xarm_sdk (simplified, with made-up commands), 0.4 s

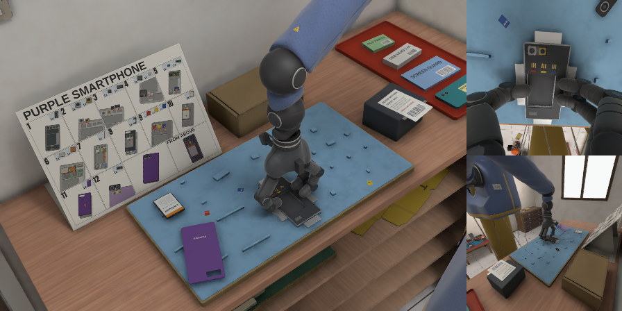R 602 -6 27, 0 -1 -100, -12 -99 1, 44, tips 0 -33 156, 15 33 158, -15 33 158. Camera -46 645 1034, 58 -45 -68, -67 -74 -8
arm.set_servo_cartesian([602.3, -5.8, 27.4, 179.5, 0.0, -6.8])
arm.set_gripper_position(243)
arm.move_thumb(0.0, -33.4, 156.5)
arm.move_index(15.2, 32.7, 158.0)
arm.move_middle(-15.2, 32.7, 158.0)

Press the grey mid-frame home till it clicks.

arm.set_servo_cartesian([602.8, -6.4, 27.4, 179.5, 0.3, -6.8])
arm.set_gripper_position(219)
arm.move_thumb(0.0, -29.4, 157.2)
arm.move_index(15.2, 30.8, 158.7)
arm.move_middle(-15.2, 30.8, 158.7)
